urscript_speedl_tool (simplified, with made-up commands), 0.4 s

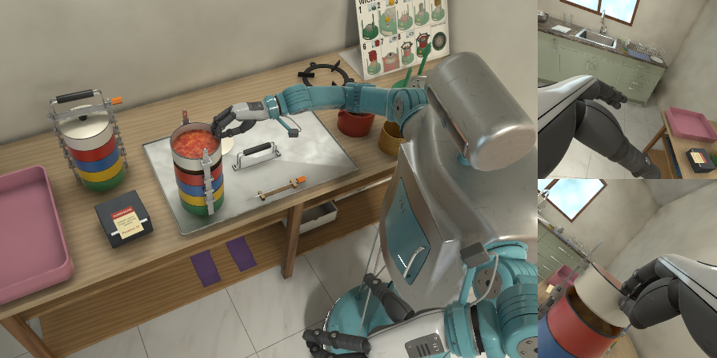R -89 895 882, -66 73 -20, -70 -69 -19, 0, tips 19 52 116, 23 62 124, 4 63 128. L 122 591 264, -54 54 65, 72 -10 68, 96, tips 15 12 123, 21 -106 124, 4 -106 125. Base. Camera 1137, 3 77 64, 100 -4 0

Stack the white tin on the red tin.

right: speedl(in_tool([-0.001, -0.033, 0.034, 0.00, 0.00, 0.00]), a=5)
right: rq_move(255)
right: set_thumb([0.000, 0.000, 0.000])
right: set_index([0.000, 0.000, 0.000])
right: set_middle([0.000, 0.000, 0.000])
left: speedl(in_tool([0.000, 0.000, 0.000, 0.00, 0.00, 0.00]), a=5)
left: rq_move(0)
left: set_thumb([0.000, 0.000, 0.000])
left: set_index([0.000, 0.000, 0.000])
left: set_middle([0.000, 0.000, 0.000])
set_base([0.000, 0.000, 0.000])
